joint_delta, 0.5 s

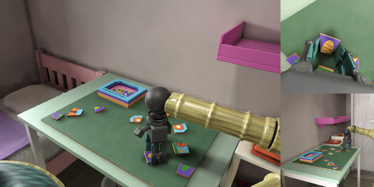R joints 110 75 80 137 -80 -93 -41, 491 -313 29, 0 0 -100, 98 22 0, 53. Torso joints 414. Camera -114 -228 619, 87 -4 -49, -3 -100 2

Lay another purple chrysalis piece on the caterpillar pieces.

R497496521495513488501497
